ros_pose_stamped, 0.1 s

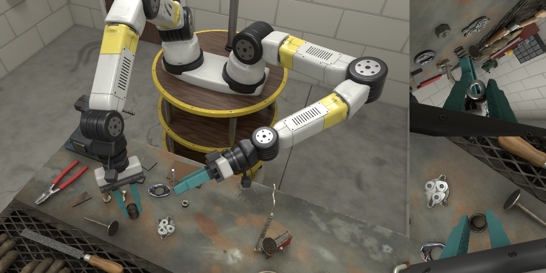R 753 37 943, 23 25 -94, 74 -67 0, 28. L 672 144 998, 70 -67 -24, 60 37 71, 30. Camera 1056 382 1722, -60 -26 -76, -40 92 0
right_pose: {position: {x: 0.7526, y: 0.0375, z: 0.9428}, orientation: {x: -0.900, y: -0.401, z: -0.157, w: 0.071}}
right_gripper: {position: 0.0279}
left_pose: {position: {x: 0.6720, y: 0.1440, z: 0.9983}, orientation: {x: 0.560, y: 0.555, z: 0.016, w: 0.615}}
left_gripper: {position: 0.0304}

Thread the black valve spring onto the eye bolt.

right_pose: {position: {x: 0.7529, y: 0.0373, z: 0.9484}, orientation: {x: -0.900, y: -0.401, z: -0.158, w: 0.072}}
right_gripper: {position: 0.0000}
left_pose: {position: {x: 0.6721, y: 0.1439, z: 0.9984}, orientation: {x: 0.560, y: 0.555, z: 0.016, w: 0.615}}
left_gripper: {position: 0.0001}
